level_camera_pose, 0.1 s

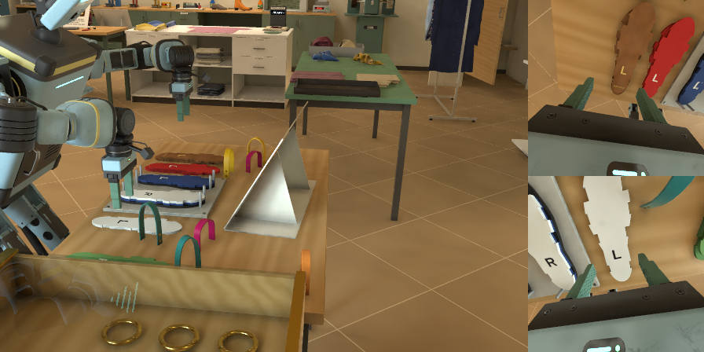R -361 557 1292, 1 100 0, -13 0 -99, 76. L -278 476 1855, 0 100 0, -11 0 -99, 76. Base. Camera 636, 1 35 93, 100 -2 0
R410639573501600500487500401076 L431619714500600500489500401076 B500500500

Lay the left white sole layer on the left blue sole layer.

R410640573
